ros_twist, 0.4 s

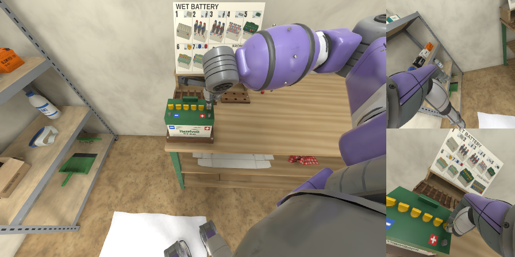R 422 -257 1022, 0 1 -100, 78 -63 0, 0, tips 15 38 124, 17 54 126, 6 44 64, -10 43 56. L 331 398 1095, 0 0 -100, -100 0 0, 96, tips 15 12 123, 21 -106 124, 4 -106 125, -13 -107 122. Base. Head -27 53. Camera 124 -34 1367, 53 -28 -80, -46 -89 0

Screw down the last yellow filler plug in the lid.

right_twist: {linear: {x: 0.000, y: -0.001, z: 0.002}, angular: {x: 0.01, y: 0.00, z: -0.05}}
right_gripper: {position: 0.000}
right_thumb: {thumb_x: 0.001, thumb_y: -0.003, thumb_z: 0.000}
right_index: {index_x: -0.002, index_y: 0.006, index_z: 0.003}
right_middle: {middle_x: 0.000, middle_y: 0.002, middle_z: -0.002}
right_ring: {ring_x: 0.000, ring_y: 0.000, ring_z: 0.000}
left_twist: {linear: {x: 0.000, y: 0.000, z: 0.000}, angular: {x: 0.00, y: 0.00, z: 0.00}}
left_gripper: {position: 0.096}
left_thumb: {thumb_x: 0.000, thumb_y: 0.000, thumb_z: 0.000}
left_index: {index_x: 0.000, index_y: 0.000, index_z: 0.000}
left_middle: {middle_x: 0.000, middle_y: 0.000, middle_z: 0.000}
left_ring: {ring_x: 0.000, ring_y: 0.000, ring_z: 0.000}
cmd_vel: {linear: {x: 0.000, y: 0.000}, angular: {z: 0.000}}
head: {pan: 0.00, tilt: 0.00}
